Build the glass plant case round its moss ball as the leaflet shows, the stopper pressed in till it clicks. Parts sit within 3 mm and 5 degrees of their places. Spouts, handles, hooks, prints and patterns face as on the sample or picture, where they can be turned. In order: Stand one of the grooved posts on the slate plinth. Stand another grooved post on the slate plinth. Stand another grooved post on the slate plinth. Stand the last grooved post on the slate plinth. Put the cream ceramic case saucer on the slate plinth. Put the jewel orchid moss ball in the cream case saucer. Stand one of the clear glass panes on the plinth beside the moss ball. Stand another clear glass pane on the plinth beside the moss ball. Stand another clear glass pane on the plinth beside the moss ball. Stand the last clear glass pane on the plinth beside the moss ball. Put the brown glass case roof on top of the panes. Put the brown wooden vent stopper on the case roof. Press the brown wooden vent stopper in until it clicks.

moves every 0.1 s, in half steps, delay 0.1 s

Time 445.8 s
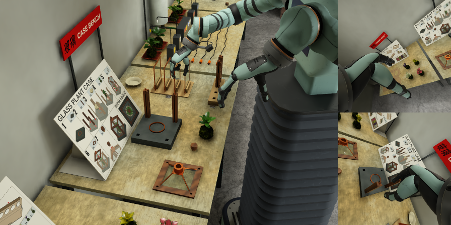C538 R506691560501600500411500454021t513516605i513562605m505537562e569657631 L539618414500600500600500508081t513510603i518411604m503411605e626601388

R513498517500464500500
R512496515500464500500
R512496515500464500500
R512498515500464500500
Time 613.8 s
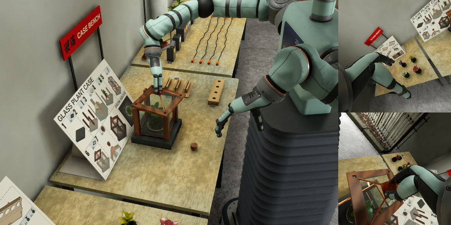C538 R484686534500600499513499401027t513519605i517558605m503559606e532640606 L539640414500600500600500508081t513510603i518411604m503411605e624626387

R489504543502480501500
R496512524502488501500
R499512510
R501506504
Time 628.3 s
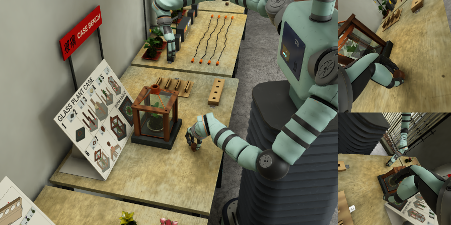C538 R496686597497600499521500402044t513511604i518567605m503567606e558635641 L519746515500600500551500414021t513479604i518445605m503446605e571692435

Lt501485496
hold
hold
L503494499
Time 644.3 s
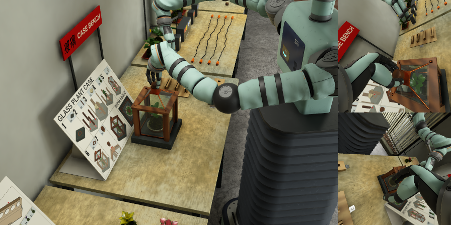C538 R496686597497600499521500402044t513511604i518567605m503567606e558635641 L482690542500600500548500412025t513480604i518442605m503443605e541656468

Lt500506500i500493500m500493500
Li500495500
Lt500502500
Lm500499501
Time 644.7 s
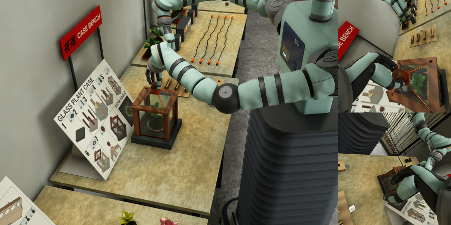C538 R496686597497600499521500402044t513511604i518567605m503567606e558635641 L482690542500600500548500413038t512486604i518436605m503436605e541656468

L503492499
L503488497
L506476496
L508464490t500503500i500498500m500498500
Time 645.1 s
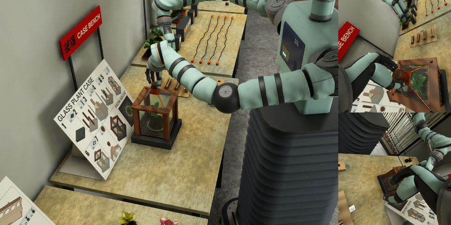C538 R496686597497600499521500402044t513511604i518567605m503567606e558635641 L482688542500600500548500413038t512486604i518435605m503435606e541655467

L517458474t500508500i500492500m500492500
L530454457t500513500i500487500m500487500
L543456437t500517500i500483500m500483500
L552460423t500518499i500484499m500482500
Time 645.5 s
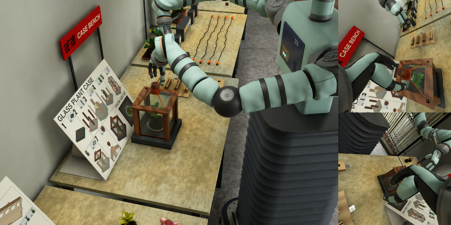C538 R496686597497600499521500402044t513511604i518567605m503567606e558635641 L488679533499600500549500413062t512498605i518423606m503423606e540654455

L551466427i500488498m500487499
L545472437i500494499
L529480459
L516488478
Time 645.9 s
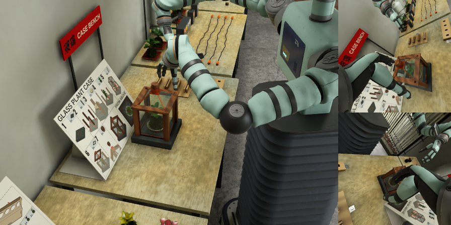C538 R496686596497600499521500402044t513511604i518567605m503567606e558635641 L496673520499600500549501413081t512510603i518411604m503410605e543653441

hold
hold
hold
hold
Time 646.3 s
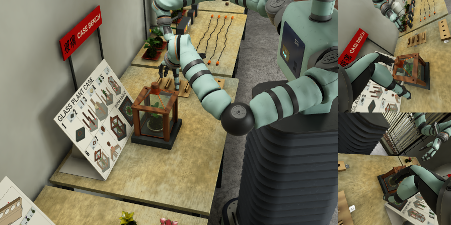C538 R496686597497600499521500402044t513511604i518567605m503567606e558635641 L497673519500600500548500413081t512510603i518411604m503410605e544653440

hold
hold
hold
hold
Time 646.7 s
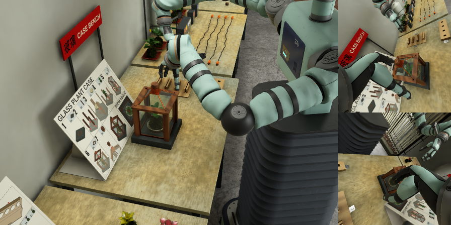C538 R496686596497600499521500402044t513511604i518567605m503567606e558635641 L497673519500600500548500413081t512510603i518411604m503410605e544653440

hold
L503496497
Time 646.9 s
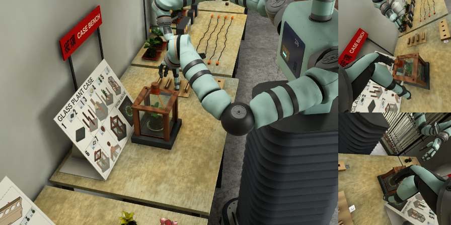C538 R496686597497600499521500402044t513511604i518567605m503567606e558635641 L497673519500600500548500413081t512510603i518411604m503410605e544653440

done
